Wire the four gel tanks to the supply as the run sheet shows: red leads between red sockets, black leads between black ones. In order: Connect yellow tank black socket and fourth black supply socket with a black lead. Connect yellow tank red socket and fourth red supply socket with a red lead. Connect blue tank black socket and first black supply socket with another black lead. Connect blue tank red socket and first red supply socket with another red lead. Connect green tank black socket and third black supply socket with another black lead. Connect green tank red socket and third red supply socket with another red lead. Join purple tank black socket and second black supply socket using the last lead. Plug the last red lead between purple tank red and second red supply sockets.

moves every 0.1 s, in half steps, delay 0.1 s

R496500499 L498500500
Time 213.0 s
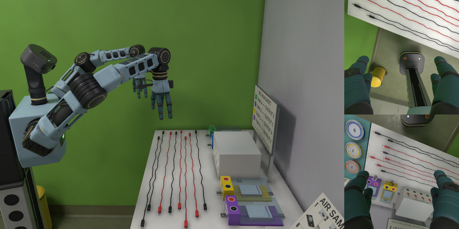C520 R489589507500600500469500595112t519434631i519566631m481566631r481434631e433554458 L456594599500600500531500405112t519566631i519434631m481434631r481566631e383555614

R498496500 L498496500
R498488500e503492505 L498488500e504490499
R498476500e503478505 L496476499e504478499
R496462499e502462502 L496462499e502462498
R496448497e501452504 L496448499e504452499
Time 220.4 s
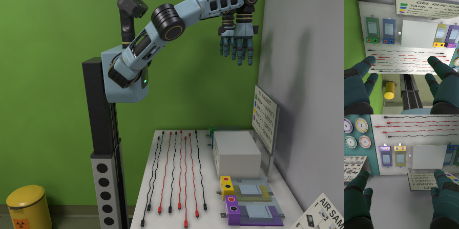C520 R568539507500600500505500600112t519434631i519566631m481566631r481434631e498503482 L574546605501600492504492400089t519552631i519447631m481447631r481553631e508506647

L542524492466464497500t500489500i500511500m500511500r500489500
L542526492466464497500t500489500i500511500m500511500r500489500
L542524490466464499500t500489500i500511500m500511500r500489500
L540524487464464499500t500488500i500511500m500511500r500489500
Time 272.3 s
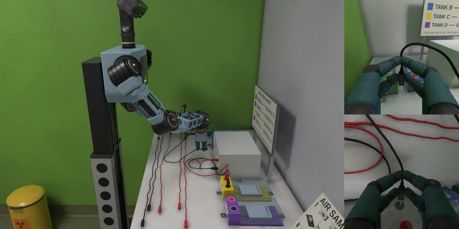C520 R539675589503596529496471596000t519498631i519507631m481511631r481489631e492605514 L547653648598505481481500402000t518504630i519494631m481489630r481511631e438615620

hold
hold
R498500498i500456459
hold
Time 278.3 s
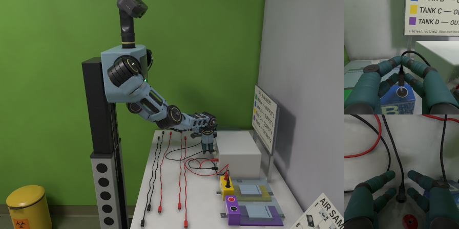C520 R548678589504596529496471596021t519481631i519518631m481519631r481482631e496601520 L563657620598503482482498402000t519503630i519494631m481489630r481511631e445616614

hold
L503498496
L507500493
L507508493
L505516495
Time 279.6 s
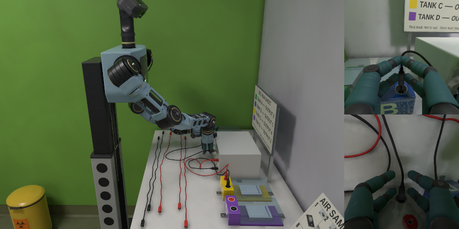C520 R548678589504596529496471596021t519481631i519518631m481519631r481482631e496601520 L564662619598503482482498402000t519503630i519494631m481489630r481511631e449616613

L494508499
L494514499
L494522499
L494526499
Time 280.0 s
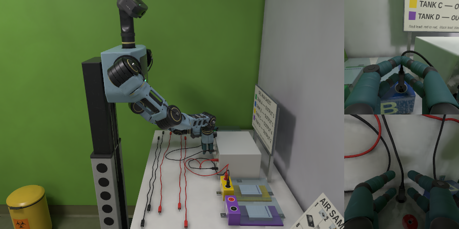C520 R548678589504596529496471596021t519481631i519518631m481519631r481482631e496601520 L564662619598503482482498402000t519503630i519494631m481489630r481511631e449616613

L496526499
L496526499
L496522499
Lr500456462
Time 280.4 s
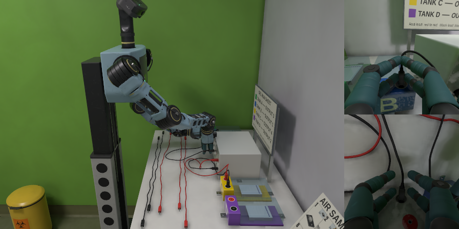C520 R548678589504596529496471596021t519481631i519518631m481519631r481482631e496601520 L564665619598502482482499402000t519503630i519494631m481489630r481511631e452617613

hold
hold
hold
L496506499
L496494499
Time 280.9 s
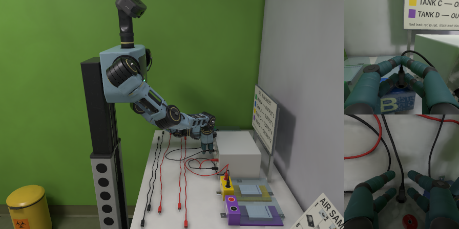C520 R547678589504596529496471596021t519481631i519518631m481519631r481482631e496601520 L564665619598501482482499402000t519503630i519494631m481489630r481511631e452617613

L498492500
hold
hold
hold
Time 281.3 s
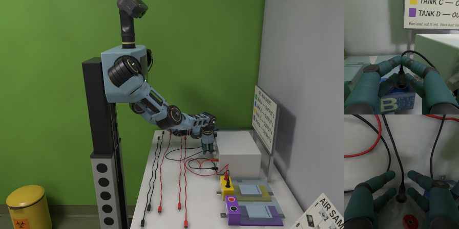C520 R548678589504596529496471596021t519481631i519518631m481518631r481482631e496601520 L564665619598503482482498402000t519503630i519494631m481489630r481511631e450617613

hold
Li500544458
Lt500479486i500535473m500535476r500464475
Lt500498497i500511492m500514493r500486493
Lt500513501i500490499m500496500r500505500
Lt500515501i500488500m500493500r500507500
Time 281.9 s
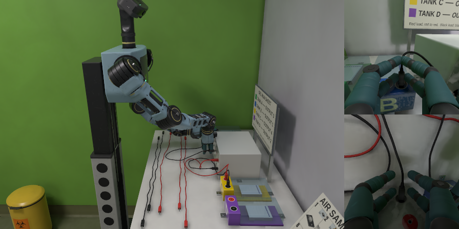C520 R548678589504596529496471596021t519481631i519518631m481519631r481482631e496601520 L564665619598503482482498402000t519505630i519494630m481488631r481512631e450616613

Lt500515501m500493500r500507500
Lt500506501
Lt500501500m500499500r500501500
R498496500 L494498499t500498500
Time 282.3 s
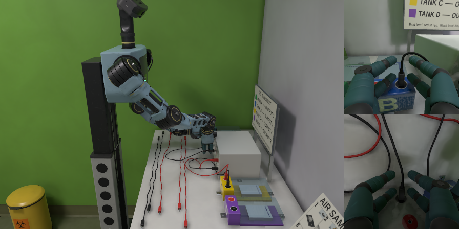C520 R548678589504596529496471596021t519481631i519518631m481519631r481482631e496601520 L563664619598503482482498402021t519520631i519483631m481481631r481519631e450616613

R494480497 L474494500e475496505
R487458492500502500500 L451488503502502500500e452492509
R478434483500506502500 L437484505508508501500e437490519
R468422469499510504500 L434482507516514500500e435488531
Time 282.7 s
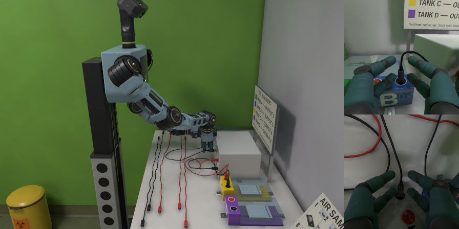C520 R547674589504596529497471596021t519481631i519518631m481518631r481482631e495602518 L559663620598504481481499402020t519518631i519482631m481482631r481518631e447616614

R459420448499518508500 L440482508524522501500e441488548
R450430428498524512500 L448482509530528502500e447486561
R444450409496530514500 L456482512534532505500e453486572
R442468397496534516500 L462482513536534505500
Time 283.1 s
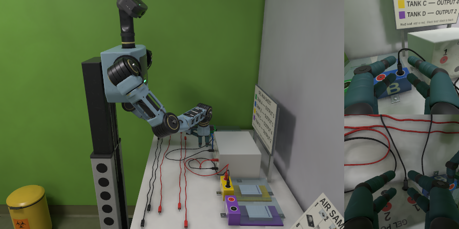C520 R541662581503596528507472596021t519481631i519518631m481518631r481482631e493605506 L550661621595508471470511405019t519518631i519482631m481482631r481518631e437614620

R445484389494536517500 L467480518538534505500
R449494388494538517500 L473480518538532505500
R455500389492540517500 L477480521540530506500
R461502391492540517500 L479484521540530506500
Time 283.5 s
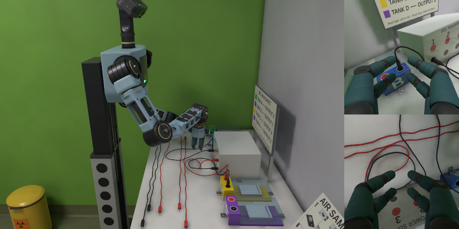C520 R533659566501597526526475593021t519481631i519518631m481518631r481482631e485608492 L545659623589517458455526415019t519518631i519482631m481482631r481518631e431611633

R468500395492542515500 L481486522542528506500
R474500397492542515500 L481488520542528506500
R481500402490542513500 L481490520541526508500
R485500405490540513500 L481492520543524508500
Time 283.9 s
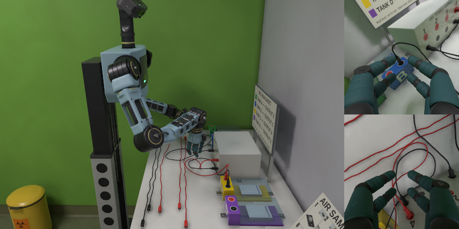C520 R527660547498598522551482584021t519481631i519518631m481518631r481482631e477608480 L542657627580532450440544433019t519518631i519482631m481482631r481518631e428607646

R491500408488540512500 L479494519543522510500e505448594
R495500408488542510500 L479496519543522512500e511442594
R497500409489542509500 L479498517542520514500
R497502409489542507500 L479500517542520516500
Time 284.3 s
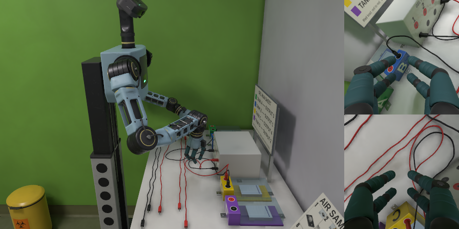C520 R526660532496598517569491571021t519481631i519518631m481518631r481482631e472606473 L538657630571549450430554453019t519518631i519482631m481482631r481518631e429599660

R493504408489542507500 L479502517544518516500
R491504406489542505500 L477506517544516518500
R487506403487542504500 L477508517543512522500
R486508401488542502500 L477510519541510526500
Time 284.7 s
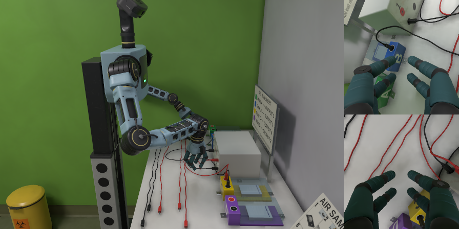C520 R525660518496599512584497554021t519481631i519518631m481518631r481482631e467603466 L535658633561566457421555474019t519518631i519482631m481482631r481518631e432592671

R482510398488542502500 L477512521540508528500
R479512394490542501500 L477514523540508530500
R473516389490542501500 L476516525538506534500
R470520385490540499500 L476520525535504535500
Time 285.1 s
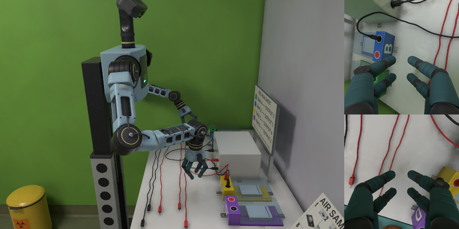C520 R523662503497600508593500536021t519481631i519518631m481518631r481482631e460599459 L531660636550581469413548488019t519518631i519482631m481482631r481518631e433592671

R468524382490538499500 L476524525533504539500
R466528382492536499500 L474528525531504541500
R466532382492532497500 L474532525528504542500
R468536386492530497500 L472538524524504542500
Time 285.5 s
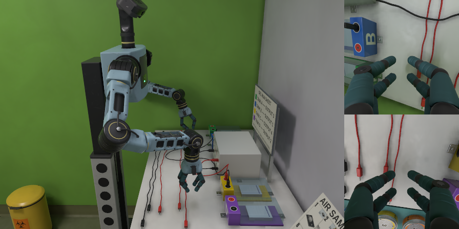C520 R518666485498600504599501514021t519481631i519518631m481518631r481482631e452591452 L527664640531594484405531498019t519518631i519482631m481482631r481518631e440594673

R470540397494524497500 L475538523521504539500
R474538412496520499500 L475538521517504537500
R479532434496514499500 L479536517512504528500
R485524451496510499500 L482532514509504521500
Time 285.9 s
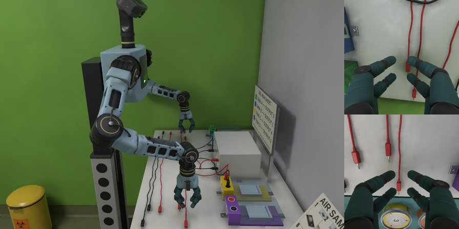C520 R513672466500600501600500498021t519481631i519518631m481518631r481482631e447585448 L522671644508600497400508503019t519518631i519482631m481482631r481518631e448596673

R490514472 L487522508
hold
hold
hold
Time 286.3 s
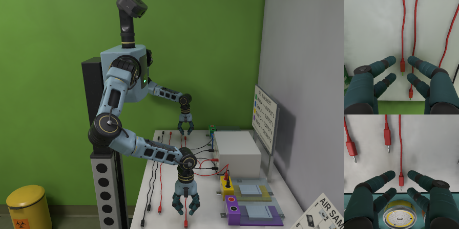C520 R512675462500600500600500495021t519481631i519518631m481518631r481482631e446584448 L521675646500600500400500505019t519518631i519482631m481482631r481518631e452598672

R498500500
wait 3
R498500502 L498500502
R499500504
hold
L500500502
